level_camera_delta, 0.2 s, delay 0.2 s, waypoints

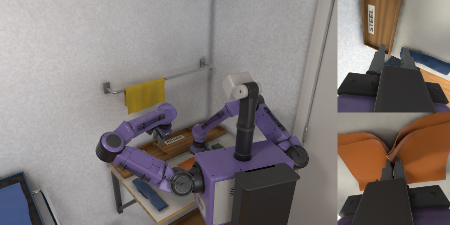R 141 987 1310, 0 100 1, 82 0 57, 7. L -78 769 1221, -24 90 35, 52 43 -74, 36. Base. Camera 1001, -1 45 89, 100 3 0

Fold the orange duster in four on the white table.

R500496499499499500501 L500500501499500499500 B500500499
